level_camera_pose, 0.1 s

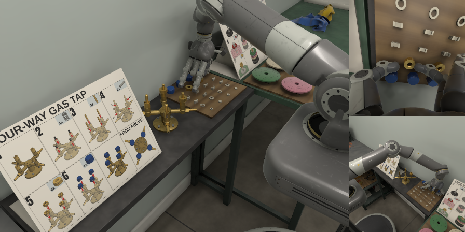R 110 706 1189, -3 100 -6, -49 -7 -87, 34, tips 0 -30 158, 30 122 159, 0 28 159, -30 125 157. Base. Camera 727, 0 61 79, 100 0 0
R528677547497600494451493413034t500500500i500500500m500500500r500500500 B500500500

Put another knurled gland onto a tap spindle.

R527677547497600494451493413035t500500501i500504496r500501499
